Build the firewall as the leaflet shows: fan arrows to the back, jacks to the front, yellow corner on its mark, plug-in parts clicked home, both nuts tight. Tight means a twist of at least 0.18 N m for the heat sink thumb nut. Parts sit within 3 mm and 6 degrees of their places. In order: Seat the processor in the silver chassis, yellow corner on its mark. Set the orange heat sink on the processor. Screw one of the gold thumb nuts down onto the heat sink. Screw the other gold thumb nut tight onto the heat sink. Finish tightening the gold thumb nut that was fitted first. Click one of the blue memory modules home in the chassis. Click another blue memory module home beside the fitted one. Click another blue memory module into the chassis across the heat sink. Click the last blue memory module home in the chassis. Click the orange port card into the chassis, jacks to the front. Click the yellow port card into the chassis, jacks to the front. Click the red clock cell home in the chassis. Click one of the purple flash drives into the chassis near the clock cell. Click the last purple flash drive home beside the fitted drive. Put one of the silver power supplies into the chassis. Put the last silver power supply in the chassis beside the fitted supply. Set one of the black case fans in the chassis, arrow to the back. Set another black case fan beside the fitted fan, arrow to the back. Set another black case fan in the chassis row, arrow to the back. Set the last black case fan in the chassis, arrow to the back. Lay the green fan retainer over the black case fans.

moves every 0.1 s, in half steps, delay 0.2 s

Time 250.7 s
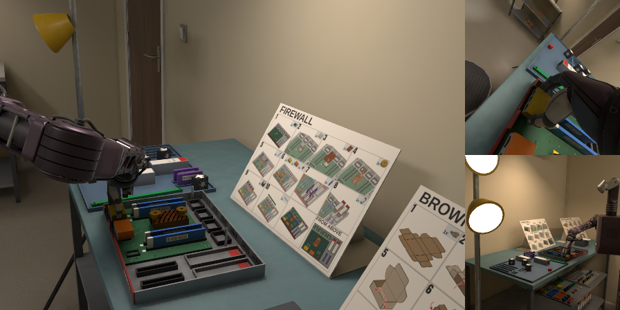C520 R435630498499600501462499592051t512506604i520570605m505570605r491536547l481535543e439563416

Rt500510499i500495499m500495499
R499496502t500500499i501500500m500499500
Rt500498500i500502500m500502500
Rt500496500i500504500m500504500
R498484501t500491500i499510500m500510500r500500501l500500501
R496464501500498500500t500493500i500508500m500508500r500497503l501498503
R492452509500492500500t500513501i500489500m500488500r500497509l501498507
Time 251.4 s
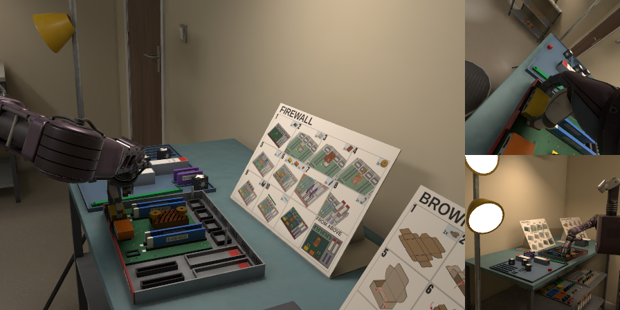C520 R435630498499600501462499592056t512503604i520572605m505572606r491536547l481535543e439563416

R482452524498482499500t500513501i500489500m500489500
R470462547498474499500t500511500i500490500m500488500
R459474565500466500500t500507499i500490499m500494499
R452482577501462502500t500508499i500495499m500494499e556520587
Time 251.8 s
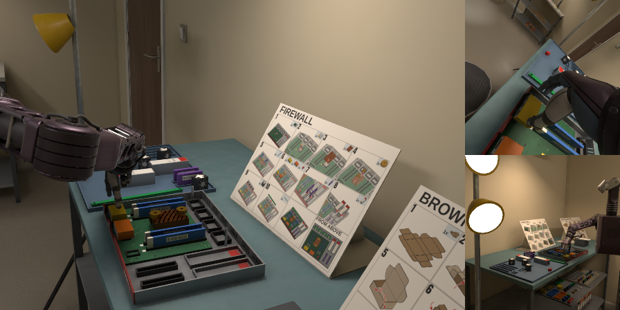C520 R434622500500600501456499590049t512507605i520569606m505569606r491533554l482533548e439562416

R447490581500462500500t500509500i500494500m500494500e554518603
R445494581500462500500t500504500i500497500m500495500e548514611
R445498581500462500500t500503500
R447498581500462500500t501502500
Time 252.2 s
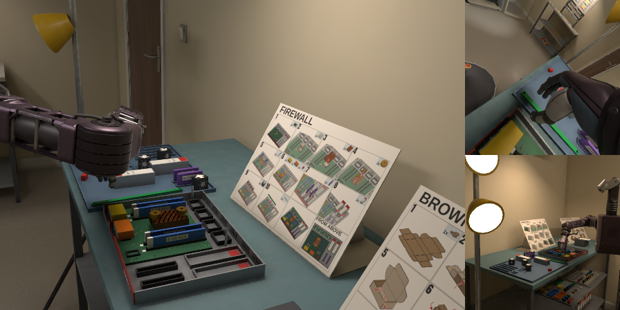C520 R425617514500600500435500576033t512516604i520562605m505562605r491533556l482533550e450566433

R445500581502462499500t501508499i499496500m500496499r500501498l500500499
R445500581502462499500t500502500i499499500m500499500r500501500l501500500
R445502580500462500500m500501500
R445504580500462500500t500497500i500501500r500500501l500500501e490508618
